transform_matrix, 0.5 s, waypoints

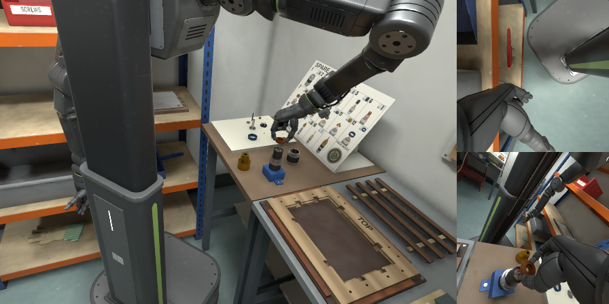R 232 -315 945, -3 1 -100, -29 96 1, 13, tips 13 22 104, 13 57 105, 6 38 53, -9 35 47, -18 35 43. L -111 273 585, -81 -5 -58, -56 -18 81, 81, tips 13 10 103, 18 -89 104, 3 -90 105, -11 -90 102, -24 -88 86. Base. Camera -521 -512 1375, 75 37 -55, 49 -87 9
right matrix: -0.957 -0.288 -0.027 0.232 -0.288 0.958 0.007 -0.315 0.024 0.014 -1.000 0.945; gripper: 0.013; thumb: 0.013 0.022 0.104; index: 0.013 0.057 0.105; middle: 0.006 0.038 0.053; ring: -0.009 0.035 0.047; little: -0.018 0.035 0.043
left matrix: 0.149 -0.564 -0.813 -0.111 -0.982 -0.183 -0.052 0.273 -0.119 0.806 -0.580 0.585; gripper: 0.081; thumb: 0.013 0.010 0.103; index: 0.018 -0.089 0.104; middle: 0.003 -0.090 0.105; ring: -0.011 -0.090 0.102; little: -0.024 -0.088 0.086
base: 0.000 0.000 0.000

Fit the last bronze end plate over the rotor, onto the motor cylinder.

right matrix: -0.958 -0.287 -0.020 0.232 -0.287 0.958 0.008 -0.316 0.017 0.014 -1.000 0.939; gripper: 0.000; thumb: 0.014 0.034 0.101; index: 0.014 0.044 0.101
left matrix: 0.149 -0.565 -0.811 -0.111 -0.982 -0.183 -0.052 0.273 -0.119 0.804 -0.582 0.585
base: 0.000 0.000 0.001
